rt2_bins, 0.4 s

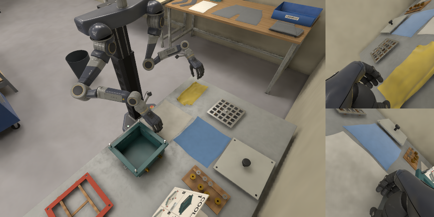R 497 -253 35, 0 0 -100, 98 18 0, 35, tips 15 22 124, 21 72 125, 4 72 125, -13 72 121, -27 75 109. L 431 253 81, 26 -6 -96, -94 22 -26, 42, tips 15 -18 124, 21 -75 126, 4 -75 125, -12 -76 122, -27 -77 110. Base. Camera 976 -631 916, -47 44 -76, 73 68 -5

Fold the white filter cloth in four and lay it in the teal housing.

0 128 128 123 128 128 128 161 128 128 128 128 128 128 128 128 128 128 128 128 128 128 128 128 128 128 128 128 128 143 128 128 128 128 128 128 128 128 128 128 128 128 128 128 128 128 128 128
